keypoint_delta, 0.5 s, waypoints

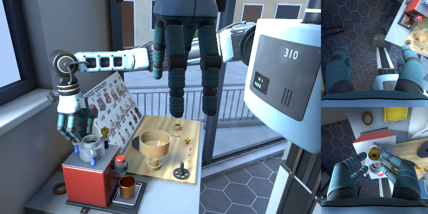R -243 378 615, 9 100 -3, 36 0 93, 31, tips 18 -24 131, 19 23 131, -19 23 131, -19 -23 131. L 28 99 291, 0 100 0, -17 0 99, 112, tips 19 66 131, 19 -66 131, -19 -66 131, -19 66 131. Base. Camera 605, 1 42 91, 100 -3 0

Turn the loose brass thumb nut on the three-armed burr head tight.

R498502507547500549435500509t500502500i500497500m500498500r500502500 L500500500500500500500500500 B500500500
